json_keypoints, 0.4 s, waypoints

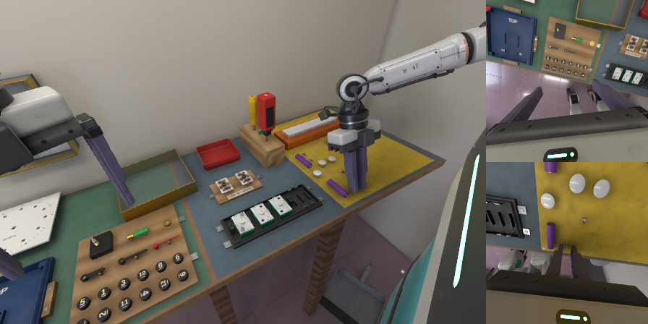R 264 -379 24, -32 13 -94, -38 -93 0, 20. L 478 156 243, 0 0 -100, 0 -100 0, 128. Base. Camera 179 126 474, 56 -55 -62, -74 -66 -9
{"right": {"points": [301.9, -394.7, 137.2, 271.5, -360.6, 24.5, 256.5, -397.3, 24.4]}, "left": {"points": [477.7, 156.0, 363.2, 477.9, 82.0, 243.2, 477.6, 230.0, 243.1]}, "base": [0.0, 0.0, 0.000]}

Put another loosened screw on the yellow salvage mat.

{"right": {"points": [302.5, -393.9, 146.4, 272.3, -359.8, 33.6, 257.4, -396.6, 33.5]}, "left": {"points": [477.9, 156.2, 363.3, 478.1, 82.2, 243.3, 477.8, 230.2, 243.3]}}
